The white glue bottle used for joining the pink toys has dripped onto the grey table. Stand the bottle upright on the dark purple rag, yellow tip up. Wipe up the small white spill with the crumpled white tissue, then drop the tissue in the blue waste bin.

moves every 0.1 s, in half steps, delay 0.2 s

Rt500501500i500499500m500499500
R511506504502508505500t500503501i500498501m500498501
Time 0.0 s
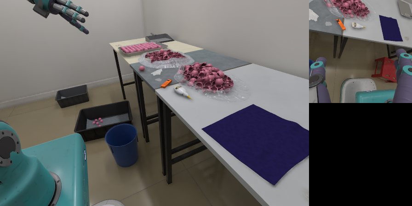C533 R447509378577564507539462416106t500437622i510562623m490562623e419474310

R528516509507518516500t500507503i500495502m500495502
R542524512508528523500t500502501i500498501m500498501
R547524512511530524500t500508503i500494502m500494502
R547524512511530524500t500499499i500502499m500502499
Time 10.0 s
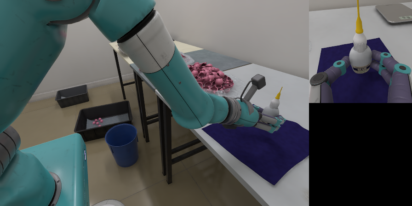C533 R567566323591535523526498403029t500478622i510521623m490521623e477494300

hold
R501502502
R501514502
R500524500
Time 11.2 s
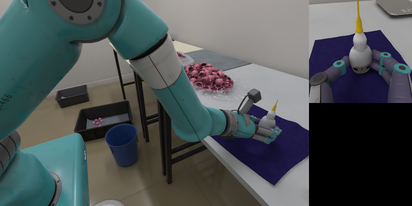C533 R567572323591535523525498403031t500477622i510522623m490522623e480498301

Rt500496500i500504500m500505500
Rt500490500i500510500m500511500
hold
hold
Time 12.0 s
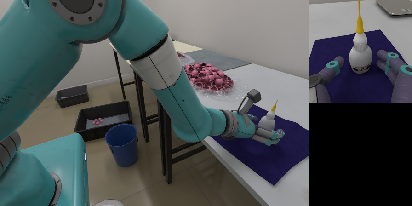C533 R567573323591535523525498403053t500466622i510533623m490533623e480498301

hold
R470480492
R439460486
R425448485
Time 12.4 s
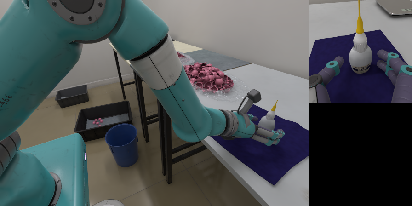C533 R566572322591535523526498403053t500466622i510533623m490534623e479496301

R432454495500498500500t500501500i500499500m500499500
R453462528496492502500
R474468560494484501500
R490474586492478501500t500504500i500497500m500497500
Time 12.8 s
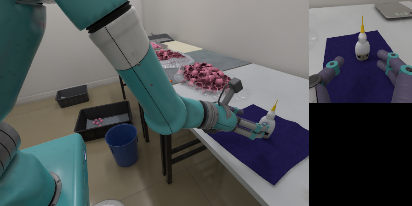C533 R552562323590535525527497404052t500466622i510533623m490533623e468486299

R494478595491476504500t500502500
R492480600491476504500t500504500i500497500m500497500
R488482602490476502500t500502500
R483486604490474502500t500504500i500497500m500498500
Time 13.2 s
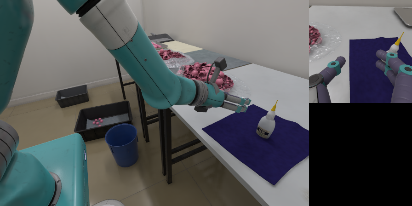C533 R550557341585539536542492410048t500469622i510531623m490531623e464484304

R478488604491474504500t500501500i500498500m500498500
R473490602489474505500t500503500i500497500m500497500
R471492601488474503500t500501500
R465496603488474503500t500504500i500497500
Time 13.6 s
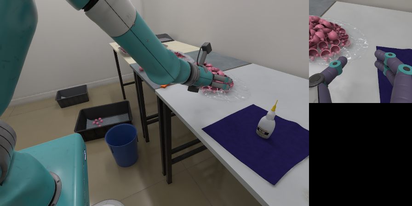C533 R546555363576544547558487419043t500471622i510528623m490529623e462485311

R461498603488474503500t500501500m500497500
R455502601488474503500t500503500i500497500
R453506600486474504500t500501500i500498500m500497500
R448508600486474504500t500504499i500497499
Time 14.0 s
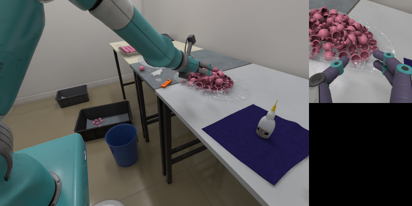C533 R538555384566550556571481433038t500474622i510526623m490526623e460487318

R444512600486472502500t500501500i500498500m500498500
R437514598486472502500t500503500i500497500m500498500
R432518598486472502500t500501500i500498500m500497500
R427520596486472502500t500503500i500498500
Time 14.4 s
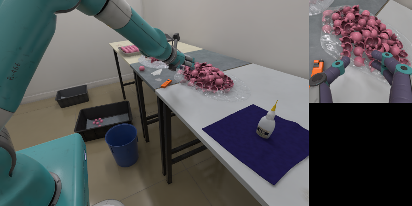C533 R526557404554558562583476450033t500476622i510523623m490524623e458492326

R422522594487472501500t500501500m500497500
R417524590487472501500t500503500i500498500
R414526587487472501500t500501500i500498500m500498500
R411528586487472499500t500504499i500497499m500498499
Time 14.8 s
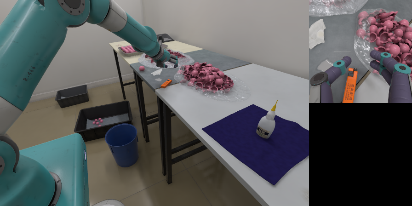C533 R511562424541564565591473469029t500478622i510521623m490521623e455498336

R414526578488474499500t500499500i500500501m500500501
R443516549493484499500t500500501i500499500m500499500
Rt500499501
R498500501
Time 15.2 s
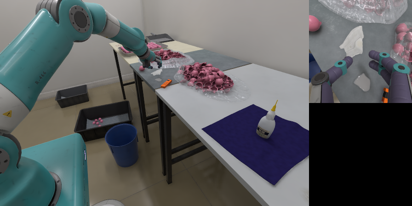C533 R494567439531570565595470487026t500480622i510520623m490520623e451506345

hold
R502500504t500503500i500498500m500497500
R510508517t500504499
R516518535502500499500t500504500i500497500
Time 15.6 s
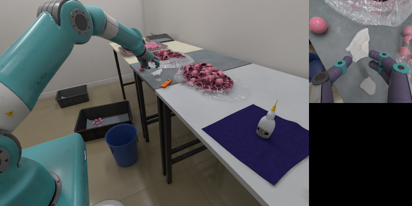C533 R494567439530570565595471487025t500480623i510519623m490519623e451506345

R520524544504500498500t500503499i500499500
R520522544t500506498i500496499m500496499
R518524540504500500500t500501500i500498500m500498500
R515526533t500503499i500497499m500497499
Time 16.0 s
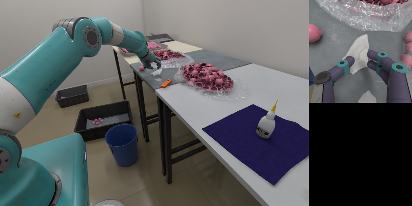C533 R498571447531569566595470487018t500484622i510517623m490517623e453519351

R509528520t500500501i500498500m500498500
R504528505t500501500i500499500m500499500
R503518488494500501500t500505498i500496499m500496499
R507506471488502503500t500500501i500501500m500501500
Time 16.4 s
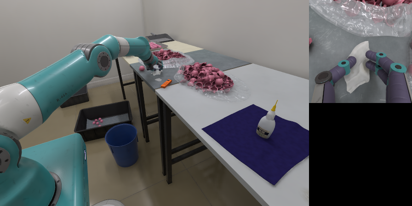C533 R500577451530568567595471487013t500486622i510514622m490514622e455531354

R508502464484502507500t500503499i500498499m500497499
R508500464484502507500t500505499i500495499m500495499
R508502464481502506500t500508497i500493498m500493498
R508500464481502506500t500504498i500495499m500495499
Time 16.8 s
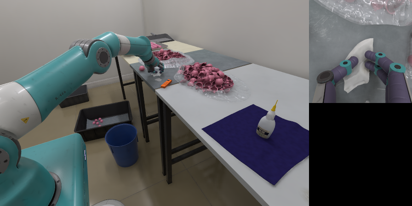C533 R501578445529575560596473488007t500490620i510512622m490512622e456527352

R510500463482502508500t500493503i500503502m500503502
R508500464484502507500m500506503
R504500465484502507500m500507503
R500502470485500507500m500506502
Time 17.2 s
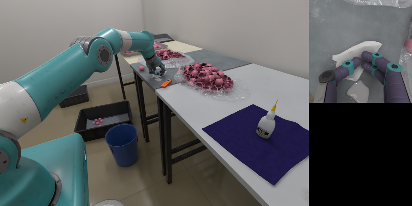C533 R503577437526583549597476490006t500490621i510511622m490510622e458525351

R488504479491498504500t500496501m500501500
R486504489494498501500
Rt500495502
Rt500495502m500499500
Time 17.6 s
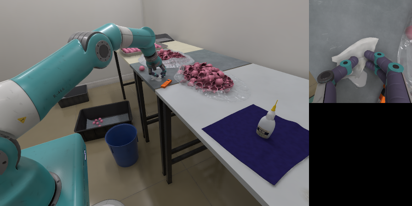C533 R501577432523587543597478492010t500489621i510512623m490514623e458522350

Rt500494502
R500500500t500494502m500499500
Rt500493502
Rt500493502
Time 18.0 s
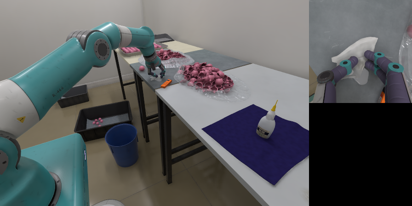C533 R501577432523587543597478493010t500488621i510513623m490513623e457522350

Rt500494502
hold
R495504498
R485506487
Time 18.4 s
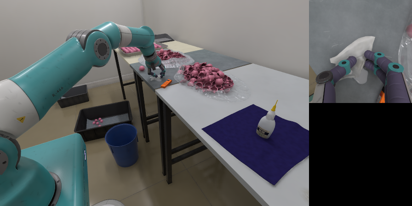C533 R501577432523587543597478493012t500486622i510513623m490513623e458522350

R485508476
R497508473501502502500t500494502
R513508479500504500500
R522508490498504501500
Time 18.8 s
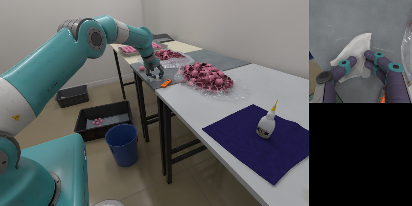C533 R499577428523587543597478492012t500486622i510513623m490513623e456514347

R524510505498504501500t500496502
R519512518t500499501
R503512523499498498500t500500501
R487512521499496498500t500501501
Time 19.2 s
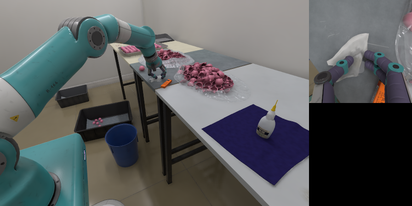C533 R503577428523587543597479490016t500483623i510513623m490513623e458517348

R477510512499496498500
R474508501499496498500
R477506488
R486506478t500492503
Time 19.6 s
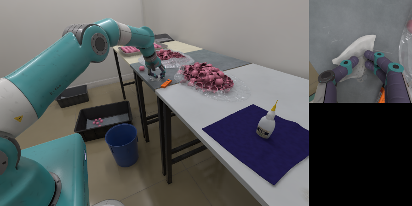C533 R500577430523587543597478492008t500490621i510513623m490513623e457517348

R498506475500502500500t500491503
R509506476500504500500
R518508486500504500500t500491502
R524510500498504501500
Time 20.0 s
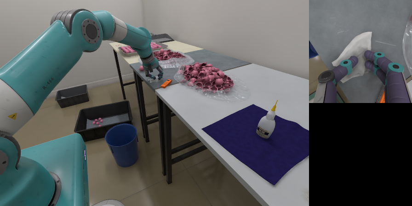C533 R499577426524587543597478491011t500488622i510513623m490513623e455510345

R521512513498502501500
R510512522
R495512522499496498500t500499501
R481512517499494498500t500499501
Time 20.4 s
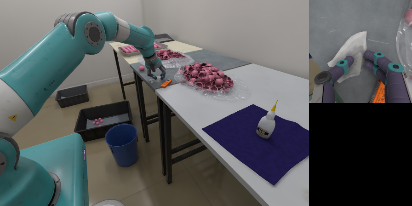C533 R502577427523588542597479490015t500483623i510513623m490513623e457514346

R474510505
R474508492
R480506480
R493506475t500492503
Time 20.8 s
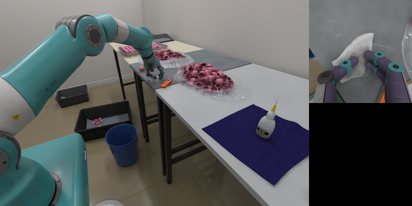C533 R498577427523587543597478492009t500489621i510513623m490513623e455512346

R506506475500502500500t500491503
R518508481500504500500
R524508494500506500500t500493502
R524510509
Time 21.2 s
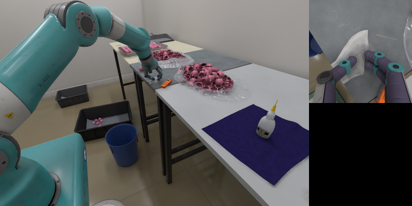C533 R498577423523587543597478491013t500485623i510513623m490513623e455507344

R518512525502500499500
R509514540505498496500t500500501
R500512548508498494500t500500501
R495512553511498495500t500499501
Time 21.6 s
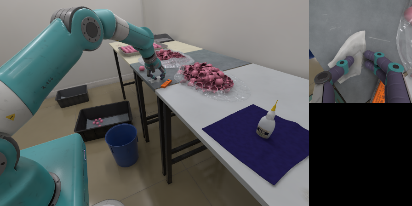C533 R501577426524586544597478490014t500484623i510513623m490513623e457512346

R495510553513496494500
R494508551513496494500
R492508552513498494500
R493508553513498494500
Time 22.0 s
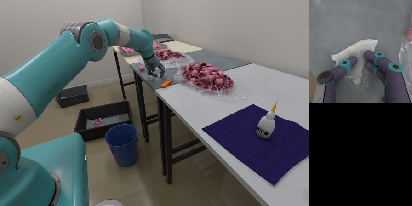C533 R500577436526582551597476490010t500488622i510513623m490513623e456519349

R495508544509498496500t500494502
R498508525505498498500
Rt500493502
hold
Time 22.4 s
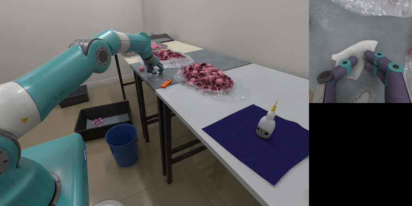C533 R499577444527578556596474490010t500489621i510513623m490513623e456528353

Rt500492503
R498506496497500499500
R497506479492500501500t500492503
R494508461489500505500t500492502
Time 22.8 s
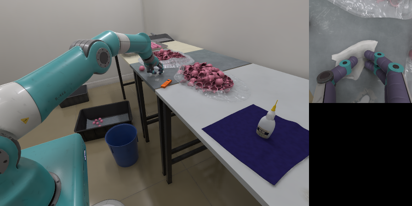C533 R500577444527578556596474490011t500488622i510513623m490513623e456527352

R494508452487500506500
R494508452485502505500
R497508453485502505500
R497508453485502507500
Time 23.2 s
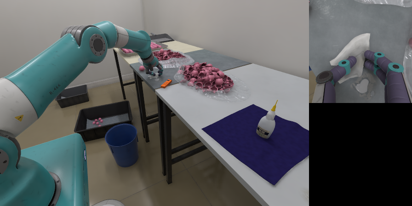C533 R498577435525583550597476491012t500486622i510513623m490513623e455517349

R496508456489500505500
R498508461493502503500
R506510469t500495502
R513510481496504500500
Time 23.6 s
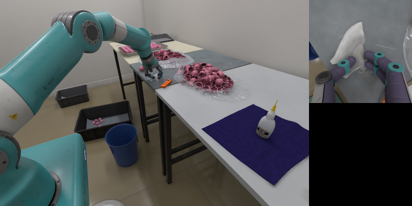C533 R498577426523587544597478492013t500485622i510513623m490513623e455510345

R522510495t500496502
R522510510497502499500t500498502
R517512523
R501512528499498498500t500502501
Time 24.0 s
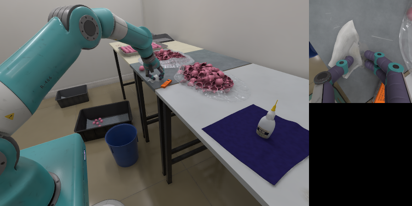C533 R501577425523587542597479490017t500482623i510513623m490513623e457511345

R485512524499496498500
R476510515500494500500t500499501
R475508502t500496501
R481506491502498499500t500493502
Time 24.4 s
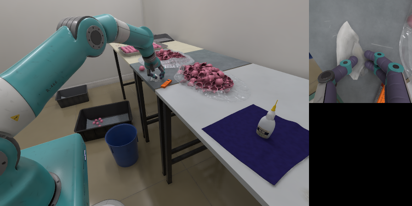C533 R499577428523588542597479492008t500491622i510513623m490513623e456514347

R487506482t500492502
R501506482500502500500t500492502
R517506488498504501500t500491502
R522508501
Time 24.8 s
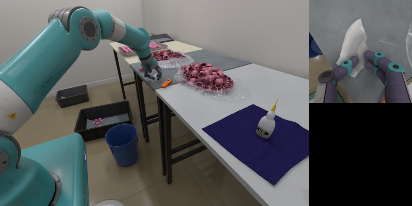C533 R497577426523587544597478492010t500488622i510513623m490513623e455509345

R520510515
R509510525t500498501
R494510527499496498500t500499501
R481510522
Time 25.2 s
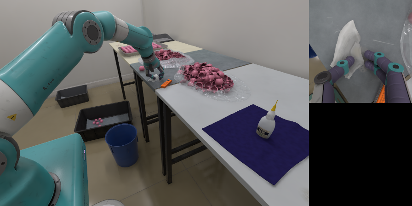C533 R500577427522588542597479491014t500484622i510513623m490513623e456513347

R474508511502496499500t500497502
R475508498502496499500
R482506484
R495506478500502500500t500493503
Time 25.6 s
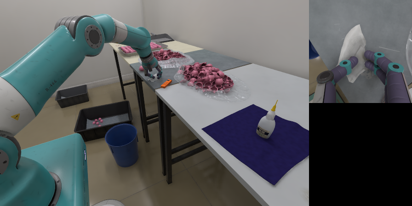C533 R496577429522587544597478494009t500489621i510513623m490513623e455513347

R510506483498504501500
R519508494498504501500t500493503
R521508508t500494502
R515512519
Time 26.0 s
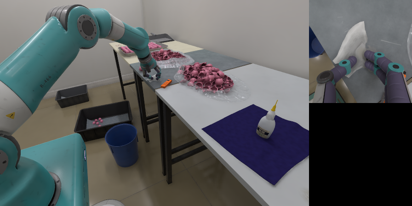C533 R496577426522587543597479493014t500485623i510513623m490513623e455509345

R503512527499498498500t500498500
R489512525499496498500t500498501
R480510518499494498500t500497501
R474508505t500496502
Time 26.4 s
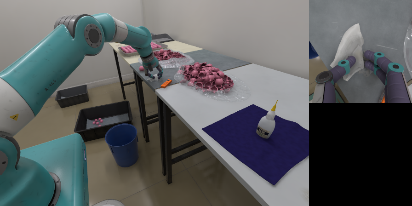C533 R497577429522588543598479494011t500487622i510513623m490513623e455515348

R476506491t500494502
R486506482t500493503
R502506479500502500500t500492503
R514506487500504500500
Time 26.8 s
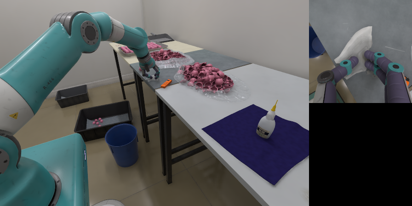C533 R493577428522587543597478495009t500489621i510513623m490513623e453510347

R522508499t500493502
R522510514500502500500
R517512528502500499500
R510512537504500498500t500498501
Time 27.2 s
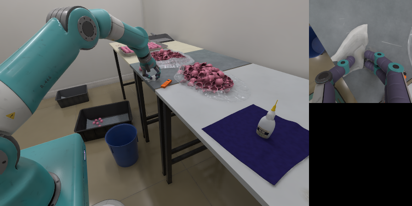C533 R496577428522587543597479493015t500483623i510513623m490513623e455511346

R507510545509500496500t500498501
R507510550513500494500
R508510551515498493500
R506508543511498495500t500497502
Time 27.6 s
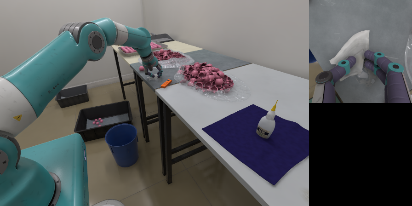C533 R498577435524585548597477492012t500486622i510513623m490513623e456520350

R503508527507500497500
Rt500496502
hold
hold
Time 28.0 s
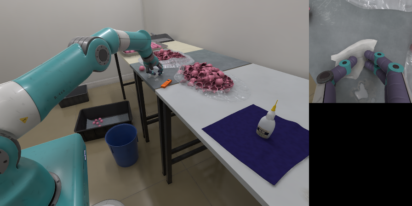C533 R499577441525581552597476492011t500488622i510513623m490513623e456526352

R500496504
R500486504502498499500t500494502
R501486508505488498500
R503492512510478498500t500501500
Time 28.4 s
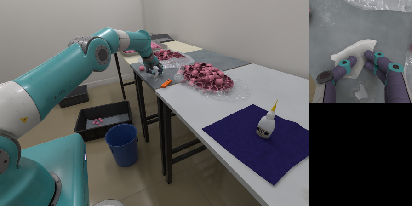C533 R499576441525581553597476492014t500484623i510513623m490513623e456526352

R504498514514472496500t500503499
R504500514514472496500
R503500512514474496500
R503506512513476499500
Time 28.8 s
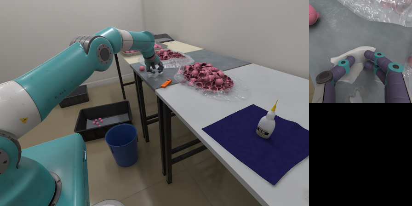C533 R499575444517576562596473507013t500485623i510513623m490513623e458525351

R503512507508484499500
R502520504
R501516502
hold
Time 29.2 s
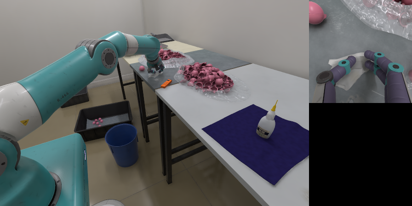C533 R499577446510572568594471516012t500486622i510513623m490513623e461528350

R502508499
hold
hold
R501508482492502501500
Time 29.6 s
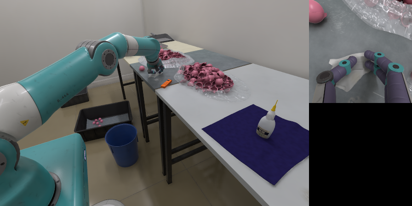C533 R499577446510572569594471516011t500487622i510513623m490513623e461528350

R500506465485502500500
R498506457481500502500t500497501
R498506457479500503500
R497504455479502503500t500495502
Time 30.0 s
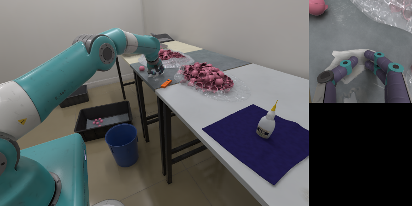C533 R499577440510577563595473518009t500489621i510513623m490513623e460523349

R497504455480502500500
R497506455483502501500t500494502
R499506459485502500500t500494502
R505506463489502500500t500493502
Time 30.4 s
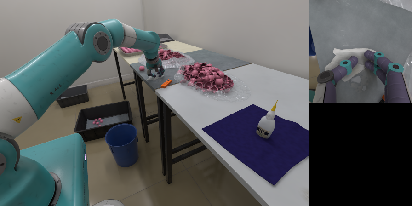C533 R499577431510584553595476520009t500489621i510513623m490513623e460516346

R511506471494504501500
R519506485t500493502
R524508500498504501500
R517510514
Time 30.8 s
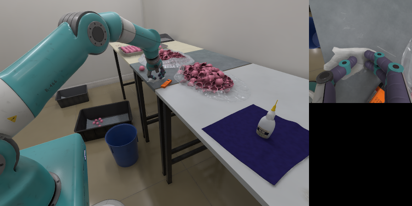C533 R500577426510586550596477519013t500485622i510513623m490513623e460513344

R506512524497500499500
R490512522497496499500t500499502
R477510512t500499502
R473508499500496500500
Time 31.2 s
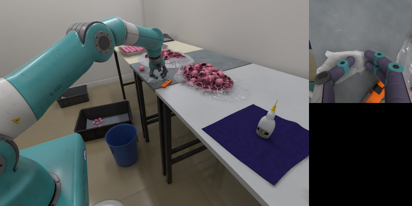C533 R502577429510587549596478520012t500486622i510513623m490513623e462518346

R476508486
R489506476500500500500t500492503
R501506473500504500500
R514506483498506501500t500491503
